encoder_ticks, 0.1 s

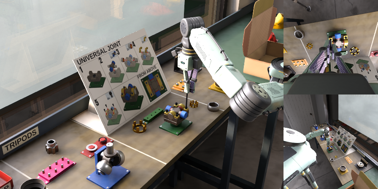R joints -69 105 60 118 -119 -108 157, 585 40 167, 0 0 -100, 57 82 0, 4. Torso joints 619. Base. Camera 497 1368 876, 17 -86 -49, -98 -20 0
1266,3240,2729,3391,699,820,3830,4,619,0,0,2048

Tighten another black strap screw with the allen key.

1262,3249,2725,3388,695,823,3811,0,619,0,0,2048
